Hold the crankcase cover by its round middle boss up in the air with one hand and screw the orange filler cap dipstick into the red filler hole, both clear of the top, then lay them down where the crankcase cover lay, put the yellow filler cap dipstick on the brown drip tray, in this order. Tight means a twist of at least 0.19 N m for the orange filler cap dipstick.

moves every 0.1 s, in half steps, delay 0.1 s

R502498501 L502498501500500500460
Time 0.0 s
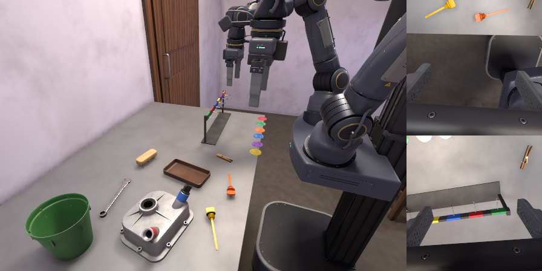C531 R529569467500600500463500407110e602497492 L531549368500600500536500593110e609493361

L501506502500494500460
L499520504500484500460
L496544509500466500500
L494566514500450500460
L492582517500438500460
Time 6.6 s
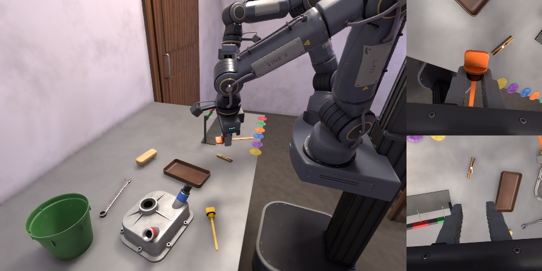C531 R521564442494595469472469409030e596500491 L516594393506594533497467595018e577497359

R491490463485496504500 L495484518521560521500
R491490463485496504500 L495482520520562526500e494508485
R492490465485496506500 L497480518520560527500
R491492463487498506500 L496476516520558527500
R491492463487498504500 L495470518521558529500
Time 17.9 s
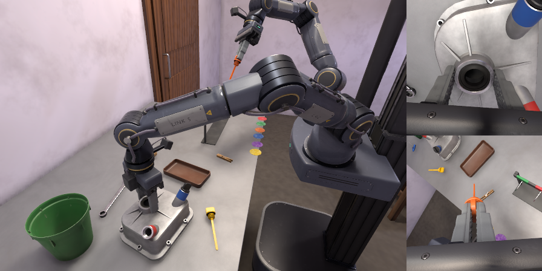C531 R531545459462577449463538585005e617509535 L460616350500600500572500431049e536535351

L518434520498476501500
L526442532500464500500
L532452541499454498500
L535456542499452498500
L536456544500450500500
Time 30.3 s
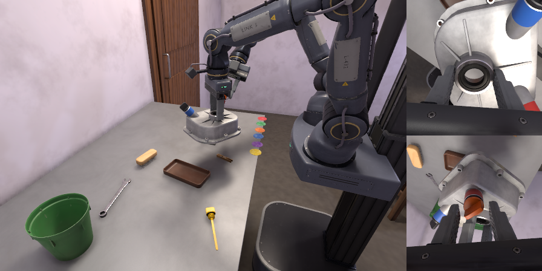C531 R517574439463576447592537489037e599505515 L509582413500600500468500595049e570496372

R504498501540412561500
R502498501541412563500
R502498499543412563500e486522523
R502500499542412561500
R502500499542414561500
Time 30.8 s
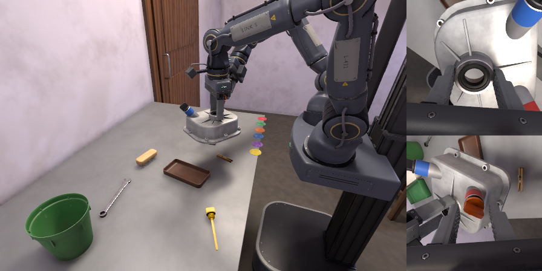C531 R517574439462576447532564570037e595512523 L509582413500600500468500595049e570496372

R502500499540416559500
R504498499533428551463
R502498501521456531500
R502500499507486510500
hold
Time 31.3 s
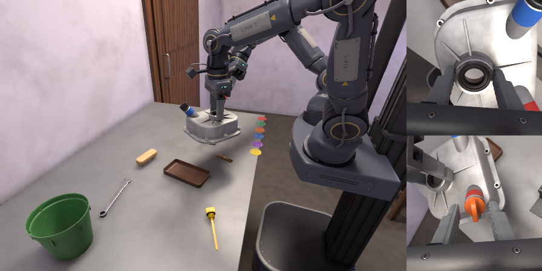C531 R517575439462576448462539584037e592517527 L509582413500600500468500595049e570496372

R502498501500500500500
hold
hold
R504498499
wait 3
R502498501490520486500
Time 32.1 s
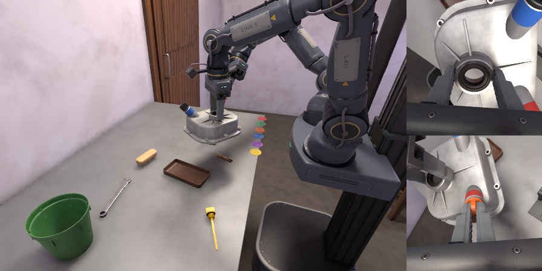C531 R517575439462576448462539584005e592517527 L509582413500600500468500595049e570496372

R502498501479542469500
R502498499468564455500
R504498499461580445500
R504498499458588439500
R504498499458588439500
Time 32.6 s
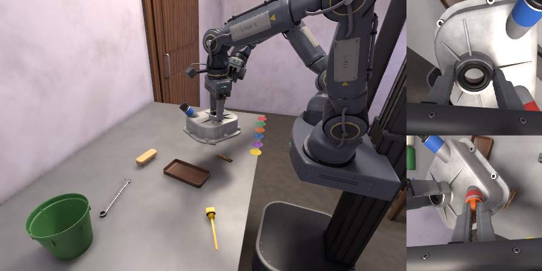C531 R517575439462576448526563573005e595511521 L509582413500600500468500595049e570496372

R502498501458588439500
R502498501457588437500
R504498501455588438500
R504498499455590438500
R504498499458586439500
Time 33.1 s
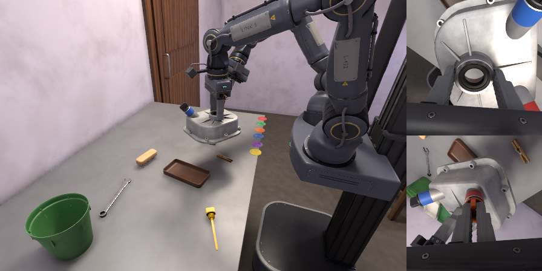C531 R517575439462576448591542495005e599504513 L509582413500600499468500595049e570496372

R502498499457588437500
R502498501455590438500 L502494501
R504498501456588440500
R504498501456588440500
R502498499455590438500
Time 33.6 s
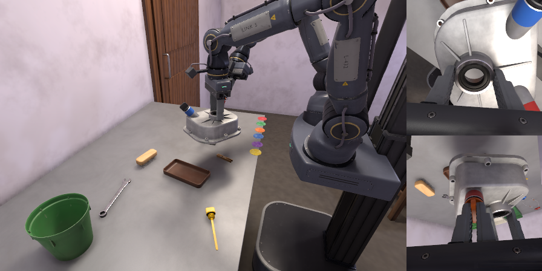C531 R517575439462576448559476423005e602500506 L509582413500600500469500595049e570496372

R502498499457588437500
R502498499457590437500
R502498501458590439500
R504498501458588439500
R504500501458588439500
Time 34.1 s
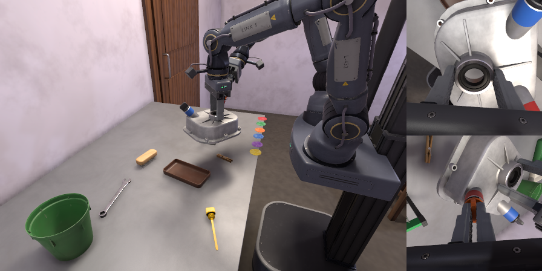C531 R517575439462577448463436433005e604497498 L509582413500600500468500595049e570496372

R502500499458590439500
R502498499455590438500
R502498501458588439500
R502498501458588439500
R504498499455590438500
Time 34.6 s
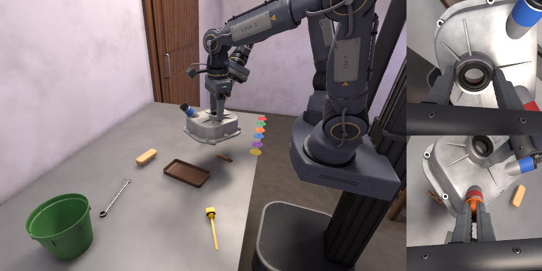C531 R517575439462577448408465516005e606495489 L509582413500600500468500595049e570496372

R504500499458588439500
R504498499458588439500
R502498501458584441500
R502498501462574448500
R502498501477546469500
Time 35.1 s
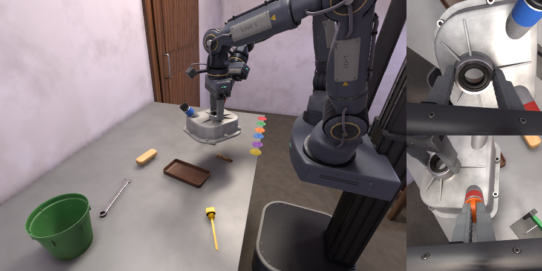C531 R517575439463576447448530580005e607494482 L509582412500600500468500595049e570496372

hold
hold
hold
R502498501500500500532
hold
hold
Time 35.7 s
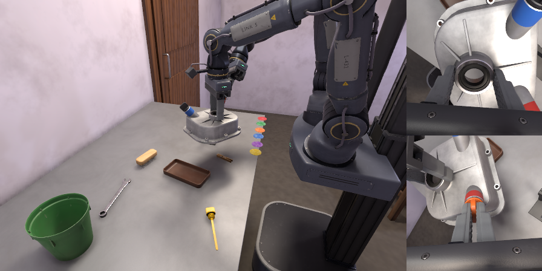C531 R517575439463577448462539584006e607494481 L509582413500600500468500595049e570496372

hold
hold
hold
R504498501505488509500
R504498501514470521500
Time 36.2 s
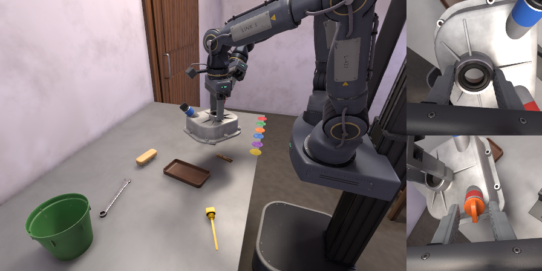C531 R517575439462576447458537583037e607494482 L509582412500600500468500595049e570496372

R503498503525448536500
R503496503536426552500
R505496503542414559500
R504496501543410563500
R502498501543410563500
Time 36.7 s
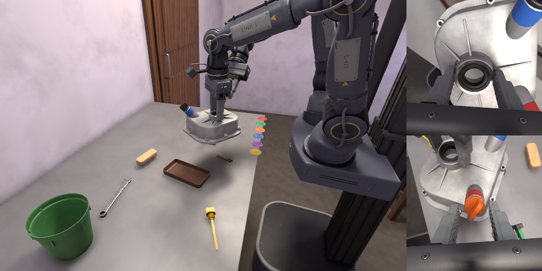C531 R517575439462577448410482539037e607494488 L509582413500600500468500595049e570496372

R502498501542412561500
R502498501543410563500
R502498501540412561500
R504498501542412561500
R502498501542412561500
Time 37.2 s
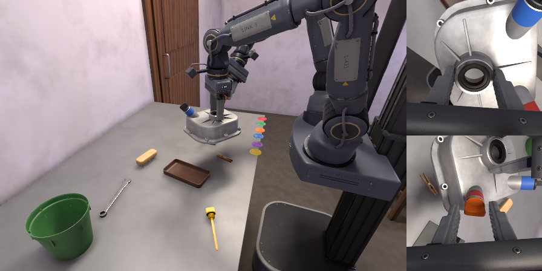C531 R517575439462576448440437451037e605496497 L509582413500600500468500595049e570496372

R502498499542412561500
R502498501543410563500
R504498501543410563500
R504500501542412561500
R502500499542414561500
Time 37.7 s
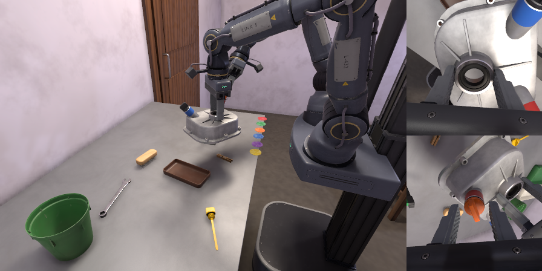C531 R517575439462576448534459415037e603499505 L509582413500600500468500595049e570496372

R502498499543410563500e490514522
R502498501542412561500
R502498501542412561500
R502498501543410563500
R504498501543412563500
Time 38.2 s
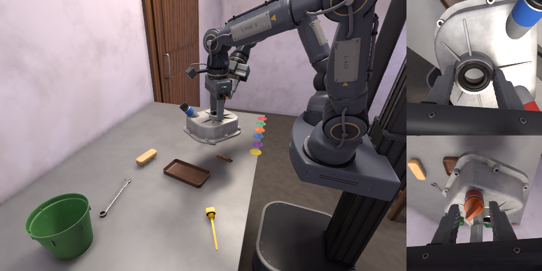C531 R517575439462576448592525470037e600503512 L509582413500600500468500595049e570496372

R504498501543410563500
R502500499542412561500
R501500502542412561500
R504498499543410563500
R504498499543412563500
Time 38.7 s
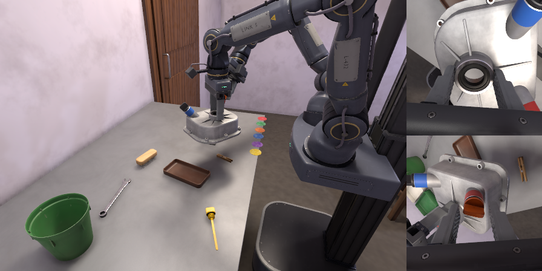C531 R517575439463577448551564558037e596510520 L509582413500600500468500595049e570496372

R502500499542412561500
R502500499542414559500
R502500499539418557500
R504500499527440542463
R502498501512470521500
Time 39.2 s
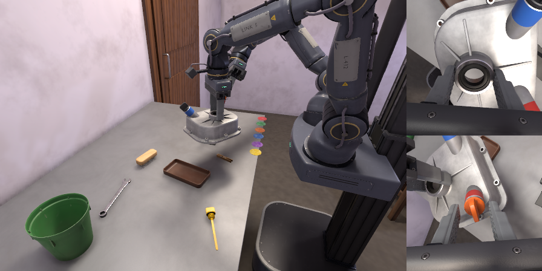C531 R517575439462576448465541584037e592517526 L509582413500600500468500595049e570496372

hold
hold
hold
hold
hold
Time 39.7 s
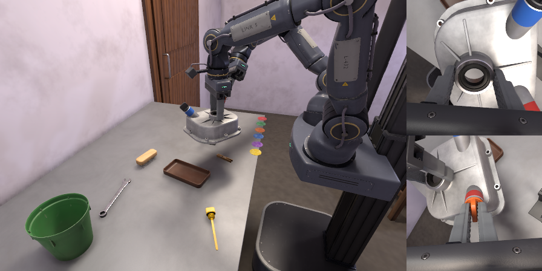C531 R517575439462576447462539584006e592517527 L509582413500600500468500595049e570496372

hold
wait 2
R502498499492520486500
R502498499481542470500
R504500499471562456500
R504500499462576448500
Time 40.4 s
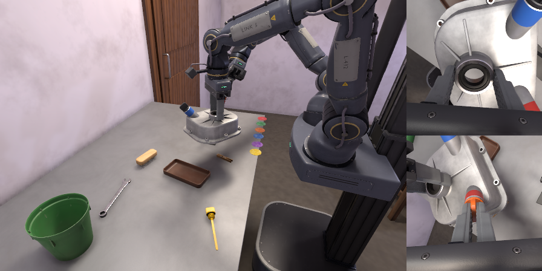C531 R517575439463577448495555583005e593514524 L509582412500600500468500595049e570496372

R504498501461582445500
R502498501460584441500
R502498499458584441500
R502500501458586441500
R504498501458584441500
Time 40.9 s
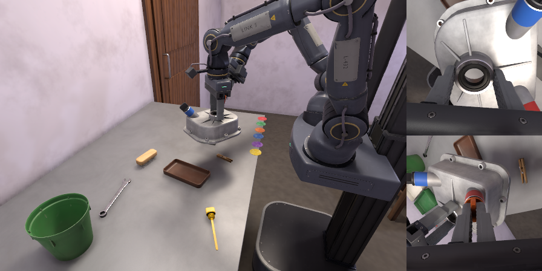C531 R517575439462576448576558529005e597507517 L509582413500600499468501595049e570496372

R504498501458586439500
R502498499458584441500
R502498499458586441500
R502498501458584441500
R504498501458586441500
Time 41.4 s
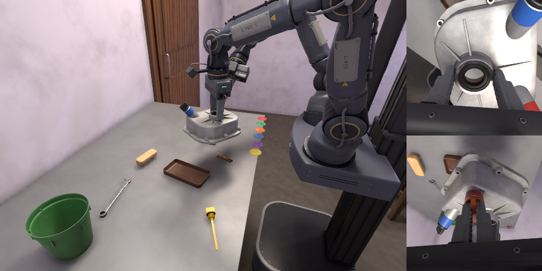C531 R517575439463577448583503445005e600502509 L509582412500600500468500595049e570496372

R504498501458584441500
R504498499458584441500
R502498499458586441500
R502498501458586441500
R502498501461584443500
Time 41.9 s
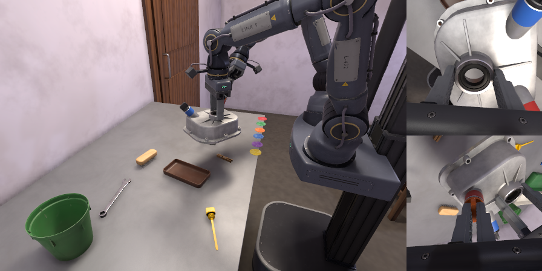C531 R516575439463577448508446416005e603498502 L509582413500600500469500595049e570496372

R504500501458586441500
R504500499459584443500
R502498499461584443500
R502498501461584443500
R502498499458586441500
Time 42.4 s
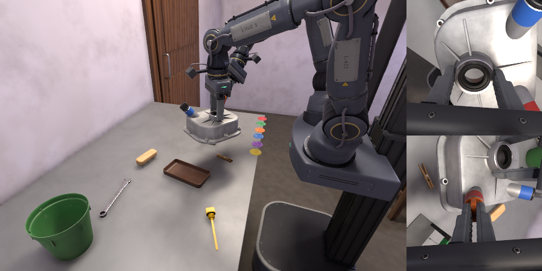C531 R516575439462577448424442470005e605496494 L509582413500600500469500595049e570496372

R504500499458584441500
R504498501458586441500
R504498499460586441500
R502498499460584441500
R502500499461580445500
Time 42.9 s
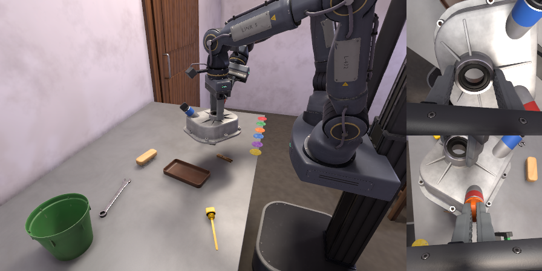C531 R516575439463577448416495554005e606494486 L509582412500600500468500595049e570496372

R502500501462576448500
R504498501469564457500
R502498501478548467500
R502498499483536476500 L502494501502498501500
R502498501486528481500
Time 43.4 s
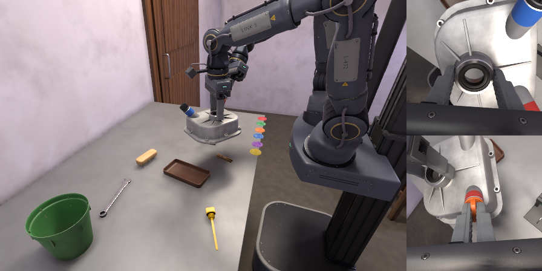C531 R516575439463577448460537584005e607494481 L509582412500600500469500595049e570496372

R502498501491518490500
hold
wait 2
R502498501498502499538
hold
hold
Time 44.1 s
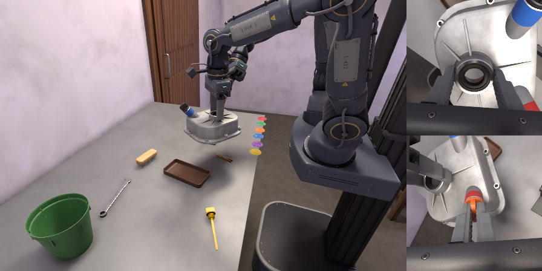C531 R516575439463577448468542585005e607494480 L509582412500600500468501595049e570496372

hold
hold
hold
hold
hold
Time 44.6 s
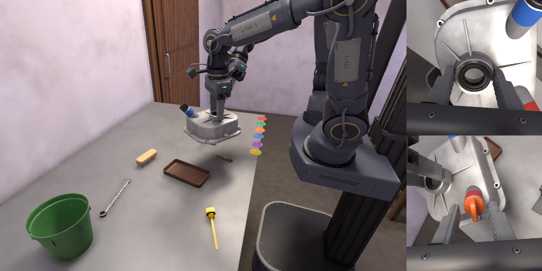C531 R516575439463577448468542585043e607494480 L509582412500600500468500595049e570496372

R506492505
R512480513
R523462529 L502494499500504500500
R534446546 L498494494500510500500
R543446563 L490492486501518502500
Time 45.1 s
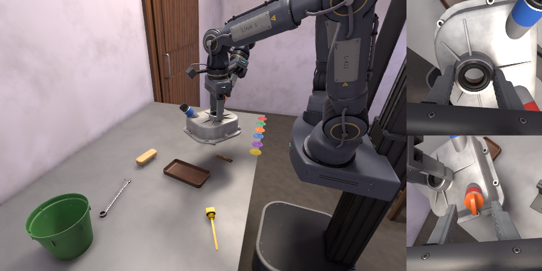C531 R519570443462576448468543585043e614492484 L509582412500600500470500595049e570496372

R548458580 L483492476501530502500
R545474577 L476494467502540501500
R537484564 L472494460502546499500
R524492541 L471494458500548500500
R514498519 L469494457501552502500
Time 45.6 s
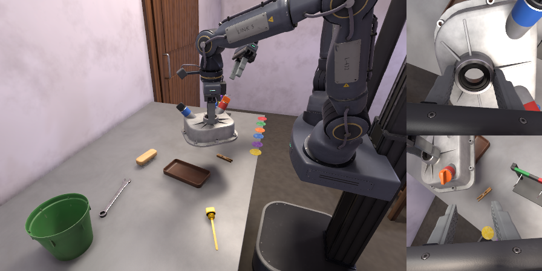C531 R530562461462576447468543585043e627490495 L502582404501600500504500600049e568498370

L469494457501552502500
R502498499 L471494458502550499500e481514485
L471498458502550499500
L471502456502550501500
L471504458501552502500
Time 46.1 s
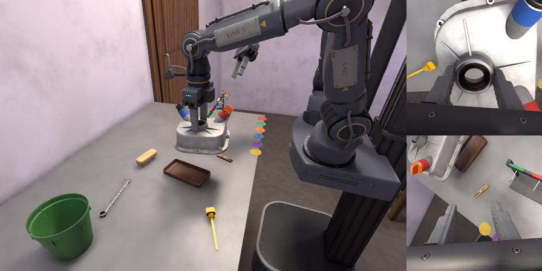C531 R531562462463577448468543585043e627490495 L493583392501600501551499586049e563501366

L471506458501552502500
L471510458502550499500
L469512457502550499500
L469512459502552499500
L471512458500552500500
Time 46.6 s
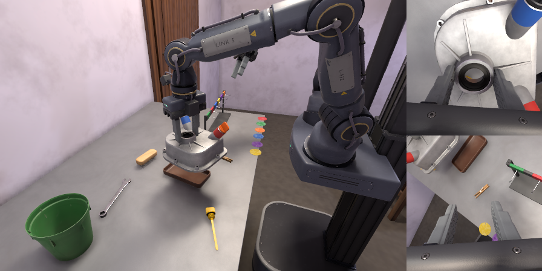C531 R531562462463577448468543585043e627490495 L484587380501600501586499552049e556506363

L471512458500550500500
L471514458502550499500
L471518458502552499500
L471524458502552499500
L471528458502552499500
